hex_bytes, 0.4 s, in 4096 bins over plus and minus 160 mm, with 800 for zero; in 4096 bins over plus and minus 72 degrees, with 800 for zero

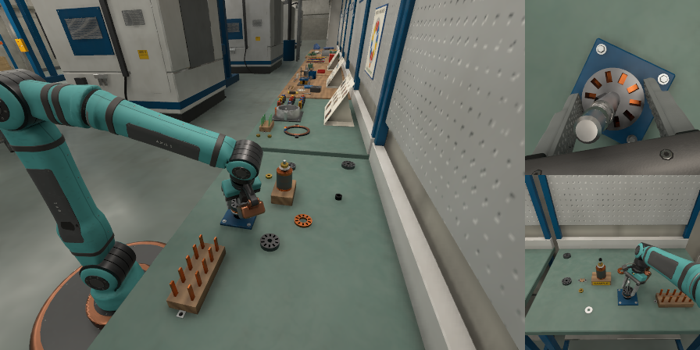R -93 488 627, -18 91 38, 91 0 42, 62. Camera 555, -2 52 85, 100 3 0

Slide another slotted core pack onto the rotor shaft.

83F80078B800800800470
